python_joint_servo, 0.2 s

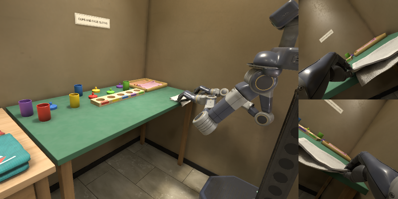R joints 16 -7 -5 110 33 -24 -31, 537 -228 25, 72 5 -70, 70 0 72, 0, tips 15 38 126, 21 54 126, 4 50 127, -12 47 122, -28 49 110. L joints 24 39 -95 96 -44 -71 88, 548 -7 24, 72 -4 -69, -70 -1 -72, 0, tips 15 -41 125, 22 -55 127, 2 -49 127, -12 -47 122, -28 -49 109. Torso joints 476. Base. Camera 18 1061 417, 58 -75 -33, -77 -63 7
right.servo_j([0.273, -0.119, -0.081, 1.917, 0.584, -0.419, -0.547])
right.gripper.move(0.000)
right.move_thumb(0.015, 0.038, 0.126)
right.move_index(0.021, 0.054, 0.126)
right.move_middle(0.004, 0.050, 0.127)
right.move_ring(-0.012, 0.047, 0.122)
right.move_little(-0.028, 0.049, 0.110)
left.servo_j([0.427, 0.672, -1.655, 1.671, -0.765, -1.247, 1.537])
left.gripper.move(0.000)
left.move_thumb(0.015, -0.041, 0.125)
left.move_index(0.022, -0.055, 0.127)
left.move_middle(0.002, -0.049, 0.127)
left.move_ring(-0.012, -0.047, 0.122)
left.move_little(-0.028, -0.049, 0.109)
torso.move(0.476)
base.move(0.000, 0.000, 0.000)

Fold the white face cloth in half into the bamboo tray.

right.servo_j([0.284, -0.092, -0.095, 1.939, 0.514, -0.467, -0.472])
right.move_thumb(0.021, 0.082, 0.101)
right.move_index(0.019, 0.029, 0.114)
right.move_middle(0.005, 0.035, 0.118)
right.move_ring(-0.012, 0.046, 0.122)
left.servo_j([0.421, 0.691, -1.626, 1.696, -0.720, -1.245, 1.496])
left.move_thumb(0.021, -0.084, 0.101)
left.move_index(0.019, -0.030, 0.115)
left.move_middle(0.006, -0.035, 0.119)
